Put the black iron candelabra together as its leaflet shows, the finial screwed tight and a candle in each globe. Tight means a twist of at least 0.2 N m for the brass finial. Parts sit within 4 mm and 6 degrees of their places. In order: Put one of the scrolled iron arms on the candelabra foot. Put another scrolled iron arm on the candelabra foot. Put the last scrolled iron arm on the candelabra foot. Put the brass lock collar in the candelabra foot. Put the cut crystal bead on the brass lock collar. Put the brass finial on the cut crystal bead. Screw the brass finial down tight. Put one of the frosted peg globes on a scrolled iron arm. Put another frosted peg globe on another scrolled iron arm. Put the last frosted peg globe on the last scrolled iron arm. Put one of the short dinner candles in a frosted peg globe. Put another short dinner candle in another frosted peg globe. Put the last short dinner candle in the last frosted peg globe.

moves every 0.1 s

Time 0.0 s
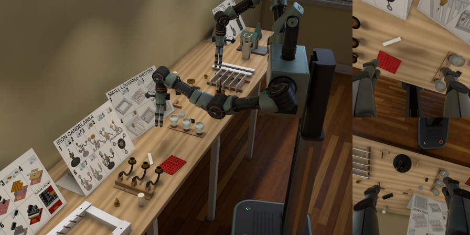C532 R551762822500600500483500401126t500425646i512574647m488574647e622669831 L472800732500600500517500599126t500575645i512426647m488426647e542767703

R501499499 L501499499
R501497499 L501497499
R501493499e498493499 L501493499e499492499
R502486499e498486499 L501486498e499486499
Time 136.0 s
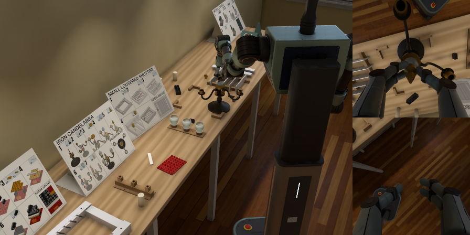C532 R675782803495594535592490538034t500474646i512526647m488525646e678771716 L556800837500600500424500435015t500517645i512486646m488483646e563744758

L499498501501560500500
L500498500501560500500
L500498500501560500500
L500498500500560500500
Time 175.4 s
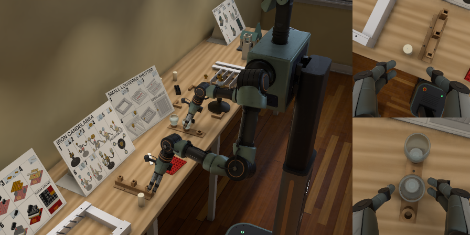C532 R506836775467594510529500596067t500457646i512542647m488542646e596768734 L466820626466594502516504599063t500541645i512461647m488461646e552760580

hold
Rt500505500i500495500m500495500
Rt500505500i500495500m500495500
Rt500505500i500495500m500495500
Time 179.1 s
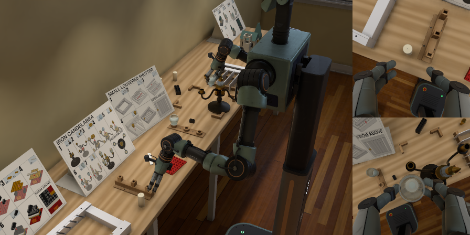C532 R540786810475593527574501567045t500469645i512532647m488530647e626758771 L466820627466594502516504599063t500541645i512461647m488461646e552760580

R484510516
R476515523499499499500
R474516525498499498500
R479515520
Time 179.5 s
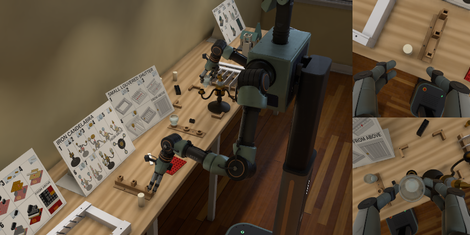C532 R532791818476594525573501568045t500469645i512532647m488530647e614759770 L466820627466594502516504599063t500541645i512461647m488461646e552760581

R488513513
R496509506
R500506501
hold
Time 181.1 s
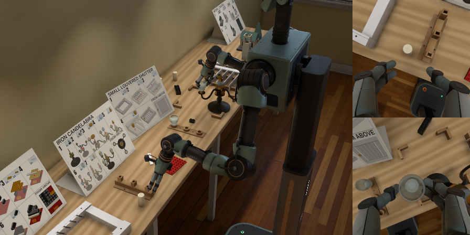C532 R528802822476594525573501568045t500469645i512532647m488530647e610760767 L466820627466594502516504599063t500541645i512461647m488461646e552760580

hold
Rt500506499i500494499m500495499
Rt500501500i500500501m500500501
Rt500498500i500502500m500502500
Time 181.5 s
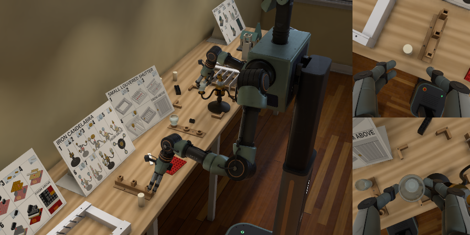C532 R528802822476594525573501568047t500468646i512533647m488530647e610760767 L466820626466594502516504599063t500541645i512461647m488461646e552760580

Rt500497500i500503500m500503500
Rt500496500i500504500m500504500
Rt500492500i500507500m500508500
Ri500504500
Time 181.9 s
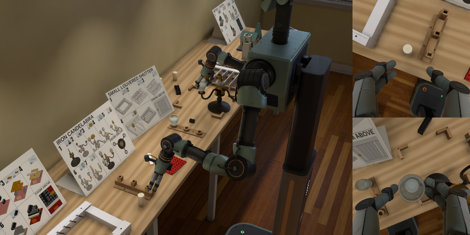C532 R528802822476594524573501568058t500462646i512538647m488536647e610760767 L466820627466594502516504599063t500541645i512461647m488461646e552760580

hold
hold
hold
R501493500
R501482500
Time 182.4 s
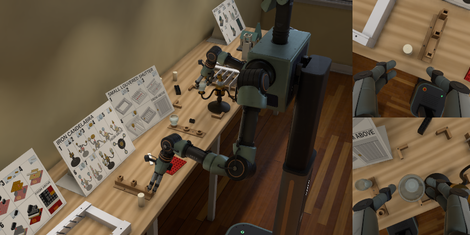C532 R528802822476594525573501568063t500459646i512539647m488539647e610760768 L466820627466594502516504599063t500541645i512461647m488461646e552760580

R499469498
R497459496500499499500
R491457490499497497500
R481458482497494495500
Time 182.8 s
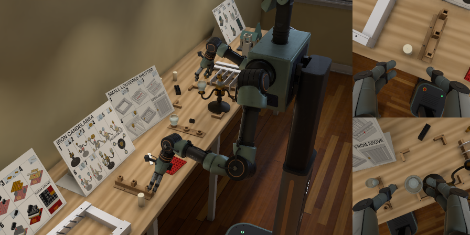C532 R526787820477594524572500569063t500459646i512539647m488539647e606758771 L467820627466594502516504599063t500541645i512461647m488461646e552760580

R474478475497493496500
R471506472499492498500
R472529472500493500500
R473537473500493502500
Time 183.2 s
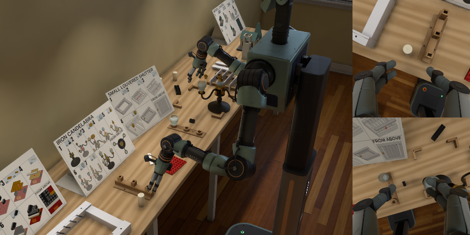C532 R515787809479596519564499577063t500459646i512539647m488539647e593759762 L466820627466594502516504599063t500541645i512461647m488461646e552760580

R475539474501493502500
R474540473501493502500
R474540474501493503500
R474539474501494503500
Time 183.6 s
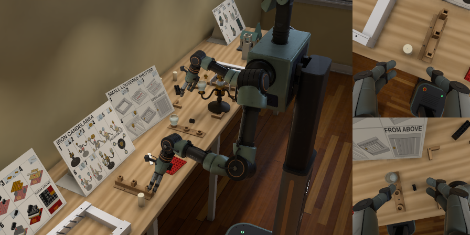C532 R503803799474595518556500583063t500459646i512539647m488539647e587762750 L466820626466594502516504599063t500541645i512461647m488461646e552760580

R474539474501494502500
R474538474501493503500
R477535477501494503500
R482527482501496502500
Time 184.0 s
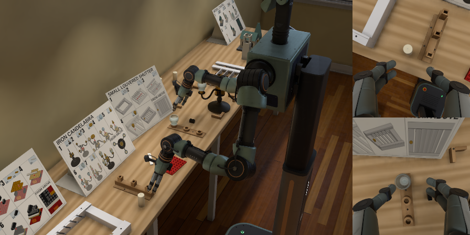C532 R493819788470594516549500587063t500459646i512539647m488539647e581761743 L466820626466594502516504599063t500541645i512461647m488461646e552760580

R487519486501497502500
R492513491501497501500
R496507495
hold
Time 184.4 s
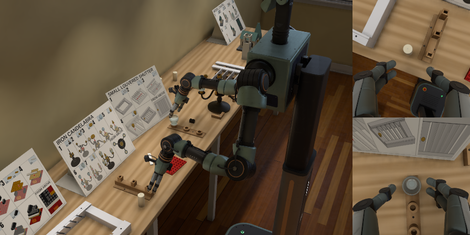C532 R488826784468593516545500589063t500459646i512539647m488539647e578759741 L466820626466594502516504599063t500541645i512461647m488461646e552760580

hold
hold
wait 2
R502499501
hold
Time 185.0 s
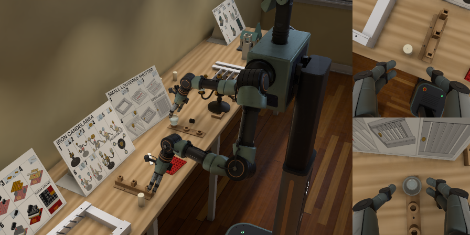C532 R488826784468593516546500589063t500459646i512539647m488539647e578759741 L466820626466594502516504599063t500541645i512461647m488461646e552760580

R501499501
hold
hold
R502508500
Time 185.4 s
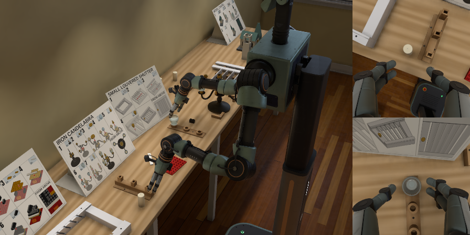C532 R488826784468593516546500589063t500459646i512539647m488539647e578759741 L466820626466594502516504599063t500541645i512461647m488461646e552760580

R502517499
R502521499500500501500
R501519500
R501514500
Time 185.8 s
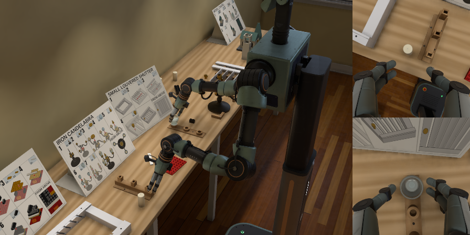C532 R488834784468593516546500589063t500459646i512539647m488539647e577759742 L466820626466594502516504599063t500541645i512461647m488461646e552760580

R501508500
R501504500
hold
hold
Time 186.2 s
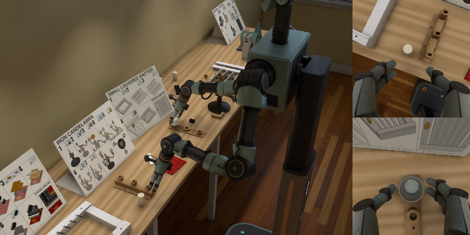C532 R488836784468593516546500589063t500459646i512539647m488539647e576758743 L466820626466594502516504599063t500541645i512461647m488461646e552760580

hold
Rt500505500i500495500m500495500
hold
Rt500505500i500495500m500495500
Rt500505500i500495500m500495500
Rt500505500i500495500m500495500
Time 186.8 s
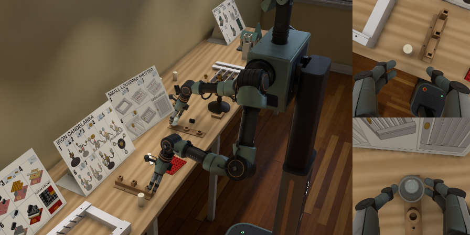C532 R488836784468593516546500589053t500464646i512534647m488534647e576758743 L466820626466594502516504599063t500541645i512461647m488461646e552760580

Rt500505500i500494500m500495500
Rt500501500i500499500m500495500
Rt500501500i500499500m500499500
Rt500506499i500495499m500496499
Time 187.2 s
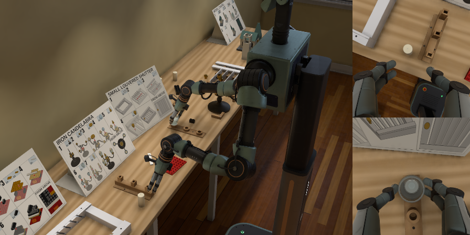C532 R488836784468593516546500589048t500466646i512532647m488531647e576758743 L466820626466594502516504599063t500541645i512461647m488461646e552760580

Rt500512497i500492498m500493498
Rt500514497i500489498m500491498
Rt500513497i500490498m500491498
R501494500t500513497i500489498m500490498
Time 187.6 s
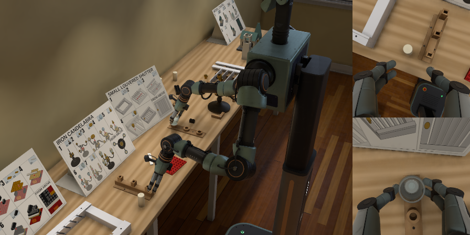C532 R488837784468593516546500589045t500468645i512531647m488530647e576758743 L466820626466594502516504599063t500541645i512461647m488461646e552760580

R501487500
R502478500
R502467500
R505458502499502499500
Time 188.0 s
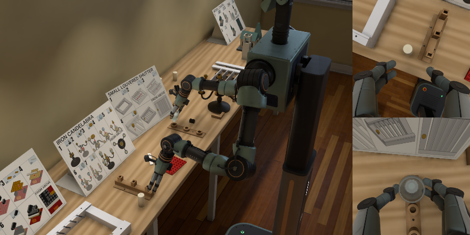C532 R488826784468593516546500589045t500468645i512531647m488530647e578760741 L466820626466594502516504599063t500541645i512461647m488461646e552760580

R509452507497505499500
R513448511496507499500
R516449512495508498500
R517447513495509498500
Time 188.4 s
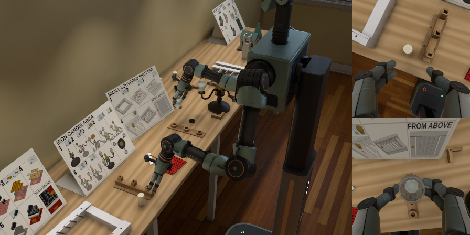C532 R494806788471595514554504584045t500468645i512531647m488530647e581761743 L466820626466594502516504599063t500541645i512461647m488461646e552760580

R517449514495509498500
R521452517496509498500
R526457521497510498500
R533466526499510499500
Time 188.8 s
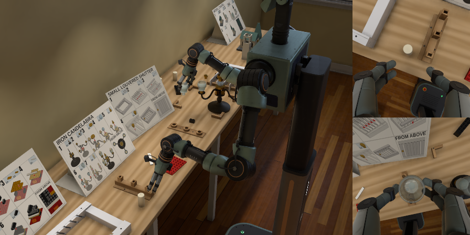C532 R502788795475596513565507576045t500468645i512531647m488530647e583759751 L466820626466594502516504599063t500541645i512461647m488461646e552760580

R539476530501510499500
R543484532502510499500
R544487533502510500500
R542489532502509500500
